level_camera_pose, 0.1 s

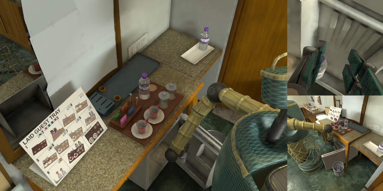R 280 1750 1144, 45 58 68, 84 -1 -54, 41. Base. Camera 2178, 0 74 68, 100 0 0
R570937536545558568584499446041 B500500500

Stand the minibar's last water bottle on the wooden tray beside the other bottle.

R570950540544559568584500445041
